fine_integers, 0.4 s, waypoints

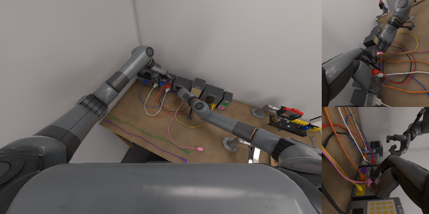R 598 -151 904, 77 -17 -61, 45 83 34, 0, tips 16 25 117, 23 40 115, 6 35 76, -12 33 68. L 633 -6 971, -3 -5 -100, -9 99 -5, 25, tips 18 -18 107, 27 -75 109, 6 -44 75, -13 -40 67. Base. Head 0 58. Camera 119 0 1487, 53 0 -85, 0 -100 0
59762,-15124,90384,7220,21128,1233,0,1596,2508,11718,2310,4048,11516,560,3471,7642,-1245,3325,6783,63257,-644,97136,1394,-31039,731,2508,1769,-1763,10717,2652,-7470,10891,560,-4372,7466,-1311,-4036,6677,0,0,0,-14,10136

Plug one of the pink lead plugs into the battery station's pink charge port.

59280,-15027,90564,7119,21087,1185,0,1581,2519,11700,2331,4027,11503,560,3533,7605,-1265,3349,6709,63271,-643,97193,1386,-31054,692,2522,1748,-1740,10743,2687,-7500,10885,560,-4411,7435,-1330,-4030,6615,-1,0,-5,-10,10135
